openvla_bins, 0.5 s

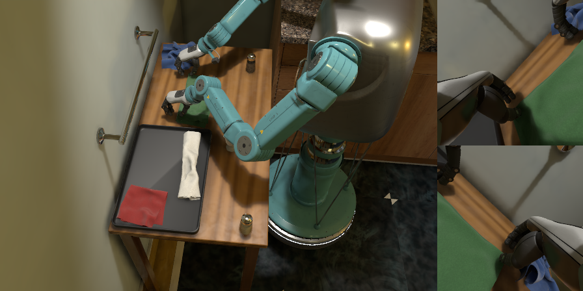R -127 -294 1557, -13 58 80, -99 -14 -5, 22, tips 15 28 124, 21 65 125, 4 65 125. L -155 -123 1430, -12 56 82, 96 28 -5, 23, tips 15 -28 124, 21 -65 125, 4 -66 125. Base. Camera 1107, 0 -59 -81

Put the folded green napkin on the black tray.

137 107 114 128 130 109 72 128 126 128 128 130 128 128 130 128 140 109 115 122 161 152 82 128 130 128 128 124 128 128 125 128 128 128 128
